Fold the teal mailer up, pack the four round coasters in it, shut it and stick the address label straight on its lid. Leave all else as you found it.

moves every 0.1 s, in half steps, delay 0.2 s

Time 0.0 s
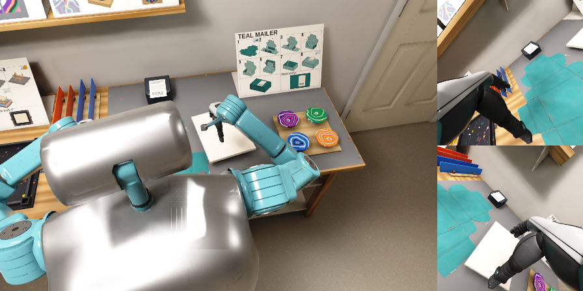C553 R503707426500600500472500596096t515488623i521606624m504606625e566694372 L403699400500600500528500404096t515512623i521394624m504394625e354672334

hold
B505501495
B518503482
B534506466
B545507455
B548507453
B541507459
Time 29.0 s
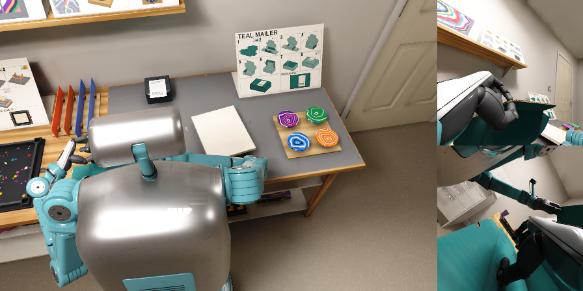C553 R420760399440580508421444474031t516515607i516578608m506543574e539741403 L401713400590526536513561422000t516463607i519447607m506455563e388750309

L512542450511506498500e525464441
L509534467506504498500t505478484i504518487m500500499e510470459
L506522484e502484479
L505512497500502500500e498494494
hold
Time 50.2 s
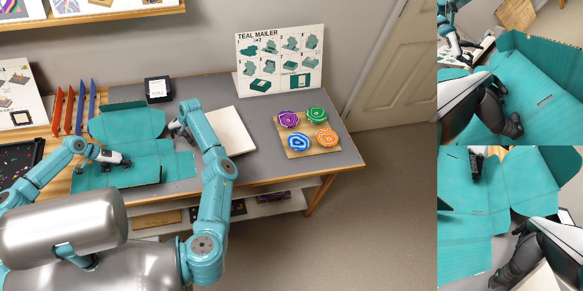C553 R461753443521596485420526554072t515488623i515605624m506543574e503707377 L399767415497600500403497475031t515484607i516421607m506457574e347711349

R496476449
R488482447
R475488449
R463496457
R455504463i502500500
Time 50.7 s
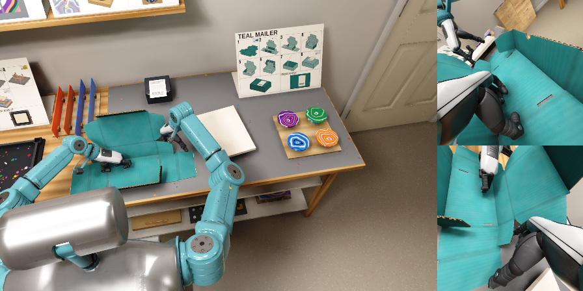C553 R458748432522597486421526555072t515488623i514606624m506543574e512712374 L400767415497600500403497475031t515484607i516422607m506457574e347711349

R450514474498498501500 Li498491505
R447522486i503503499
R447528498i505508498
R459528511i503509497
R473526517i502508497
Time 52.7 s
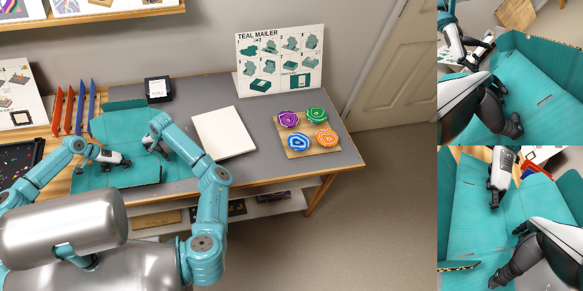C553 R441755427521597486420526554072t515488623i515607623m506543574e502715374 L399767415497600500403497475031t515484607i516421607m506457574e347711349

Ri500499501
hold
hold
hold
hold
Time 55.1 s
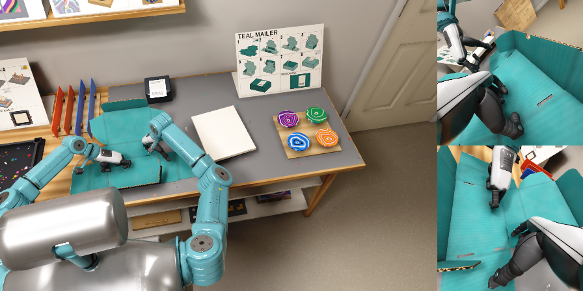C553 R441755427521597485420526555068t515488623i515599625m506543574e502715374 L399766415497600500403498475031t515484607i516422607m506457574e347711349

Ri501497500
Ri501499500
Ri500501500
hold
Ri500503499
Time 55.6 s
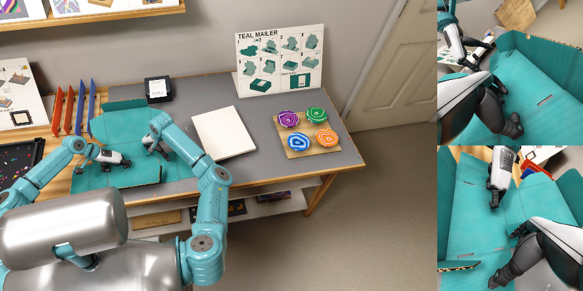C553 R441755427521597485420526555065t515488623i516593626m506543574e502715374 L399766415497600500403498475031t515484607i516422607m506457574e347711349

hold
Ri500504499
hold
hold
hold
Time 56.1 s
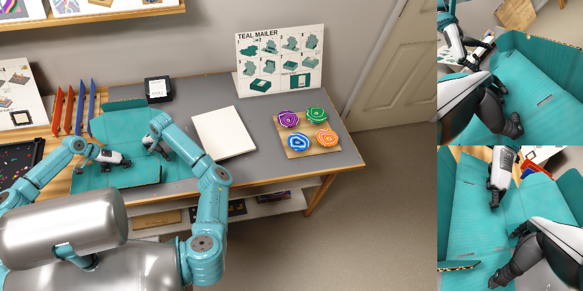C553 R442755427521597485420526555067t515488623i516595626m506543574e502715374 L399766415497600500403497475031t515484607i516422607m506457574e347711349

hold
hold
hold
hold
Ri500501500 Li499490504
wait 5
Ri500502499
hold
hold
hold
Ri500501500 Li499491505
hold
Ri500500501
hold
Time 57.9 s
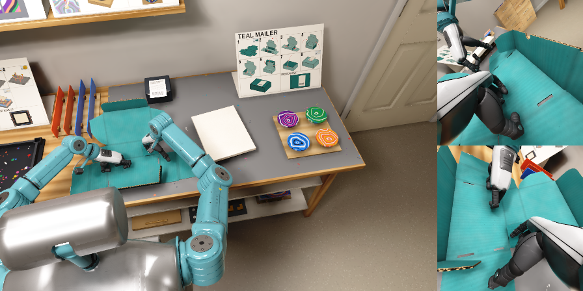C553 R442755427521597485420526555067t515488623i516596626m506543574e502715374 L399766415497600500403498475031t515484607i516421607m506457574e347711349

Ri500499500
Ri500500499
Ri500502499
hold
hold
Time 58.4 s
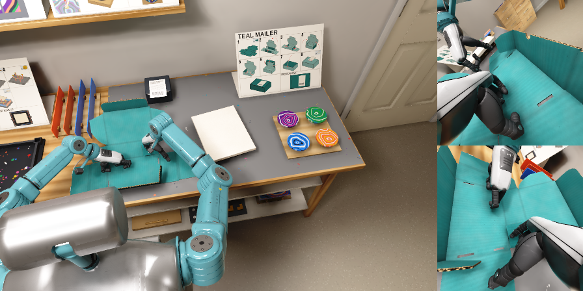C553 R441755427521597485420526555067t515488623i516595626m506543574e502715374 L399766415497600500403498475031t515484607i516422607m506457574e347711349

hold
hold
hold
Ri500501500
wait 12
Ri500502499
hold
hold
hold
Ri500501500
Ri500500501
Ri500499500
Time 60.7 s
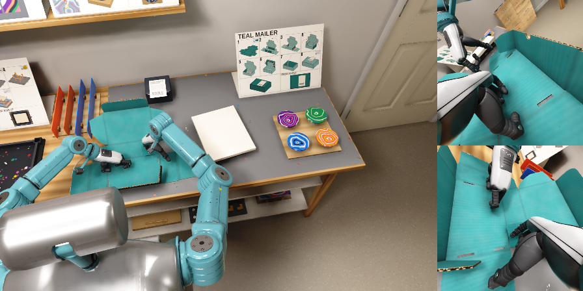C553 R442755427521597485420526555067t515488623i516596625m506543574e502715374 L399766415497600500403498475031t515484607i516422607m506457574e347711349

Ri500499500 Li499490504
hold
hold
hold
hold
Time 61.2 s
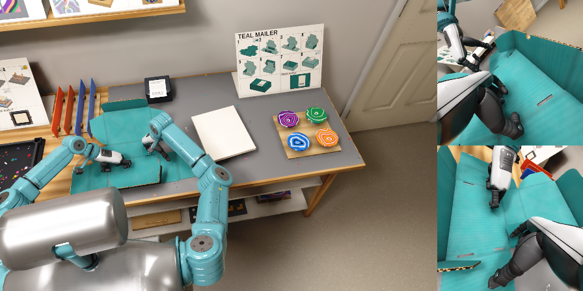C553 R441755427521597486420526555066t515488623i516595626m506543574e502715374 L399767415497600500403498475031t515484607i516421607m506457574e347711349

hold
Ri499500500
hold
Ri500499500 Li499491504
hold
hold
Li499491505
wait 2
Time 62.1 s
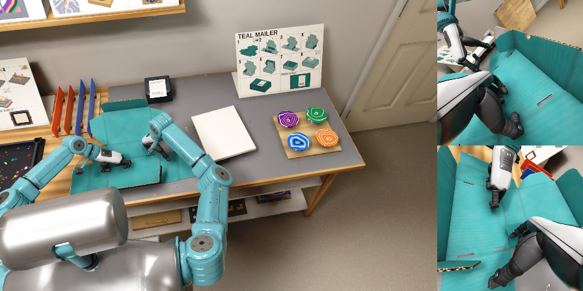C553 R441755427521597486420526555066t515488623i515593626m506543574e502715374 L399767415497600500403498475031t515484607i516421607m506457574e347711349

hold
R520482501t500504501i500499501
R540466502t500513502i500493499
R553464507t500516500i499491491
R556474515t500515495
R557484516501494504500t500513488i500493484
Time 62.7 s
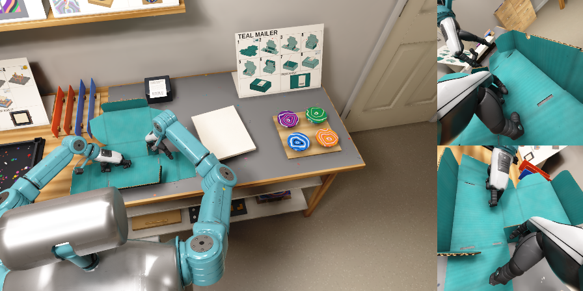C553 R450749427521597486420525555047t515501624i515584621m506543574e507714374 L399767415497600500403498475031t515484607i516422607m506457574e347711349

R556494515502486511500t501512484i500498492
R545500505505478518500t500505491i501497493
R532504497506474523500i500501500
R523506491507472524500t500504500i501495499m500500499
R519508489507470524500t500502498i500499498m500501500
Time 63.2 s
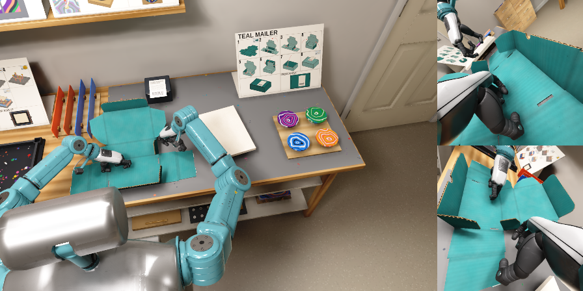C553 R460747429511599492411514543033t515514610i515579610m506543574e518715371 L399766415497600500403498475031t515484607i516422607m506457574e347711349

R518508488507470524500t500503500i500497499m500500499
R518510488506472523500t500507499i501493498m500500497
R518512488506472523500t500501500i500499500m500499500
R522514490507470524500t501505497i501497497m500500499
R528522491507470524500t500496498i499505499m500500502
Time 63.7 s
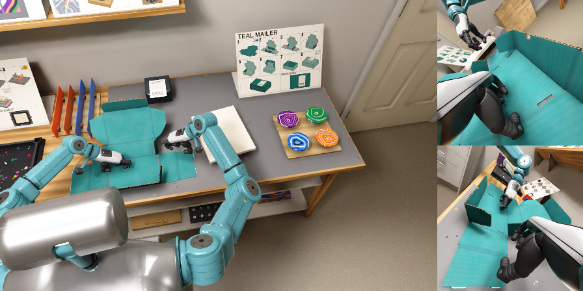C553 R465749425489599499402489516024t515519609i516574608m506543573e525720365 L399766415497600500403498475031t515484607i516422607m506457574e347711349

R532534493505474521500t500496499
R535544498502484513500
R535550505502492506500
R526550506
R513546505
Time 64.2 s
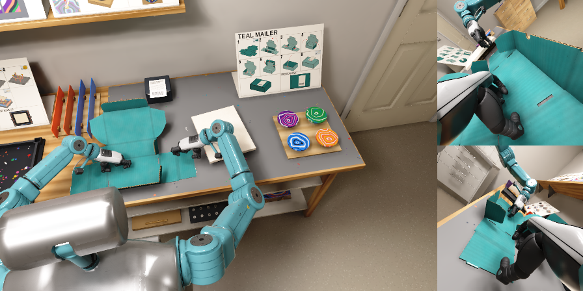C553 R473759424475597500403475499030t516516607i516578607m506543574e527724361 L399766415497600500403498475031t515484607i516422607m506457574e347711349

R501538502
R496530501
R497516502
hold
hold
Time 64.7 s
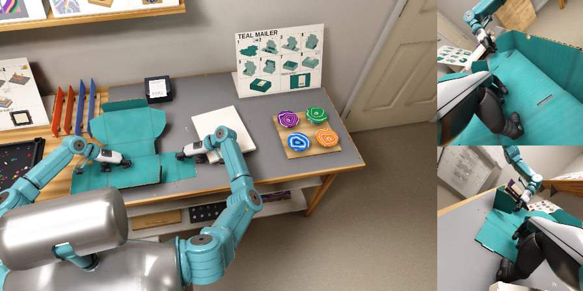C553 R473765424475597500403475499030t516516607i516578607m506543574e526726361 L399766415497600500403498475031t515484607i516422607m506457574e347711349

R494504502
R487504499
R484504499
R487504499 Li499490504
R490504500
R490502500
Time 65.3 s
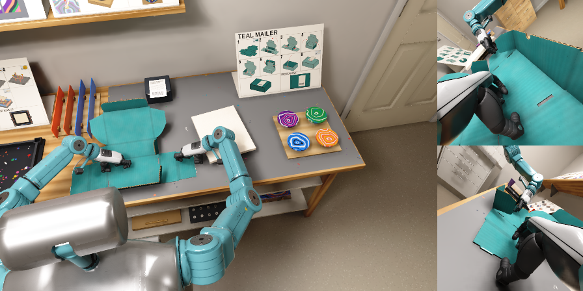C553 R472765424476597500403476499031t515515607i516578607m506543574e525726361 L400766415497600500403497475030t515484607i516422607m506457574e347711349

R493498500t501501499
R493494500
R493488500t501502499
R490482500
R488478501t501503499
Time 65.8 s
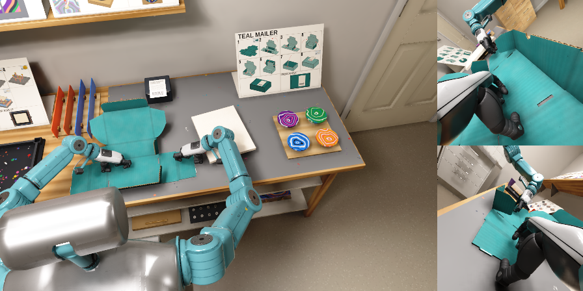C553 R471765424476597500403476499032t515514608i516578607m506543574e526726361 L400767415497600500403497475030t515484607i516422607m506457574e347711349

R487474499
R482470498t501503498e506490505
R476470497t501503498
R471472496t501503498
R467472494
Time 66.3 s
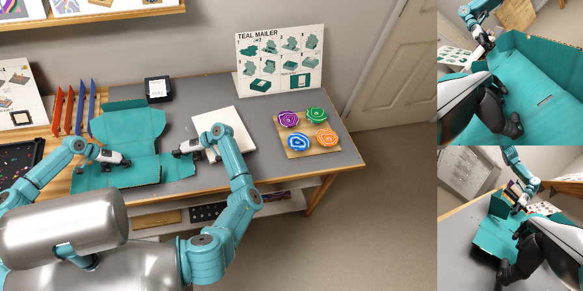C553 R470758424476597500403476499031t516515607i516578607m506543574e527724362 L399767415497600500403497475030t515484607i516422607m506457574e347711349

R464478493
R462486495t501502499
R459494494t501501499
R457502493t501500500
R453512491t500498500
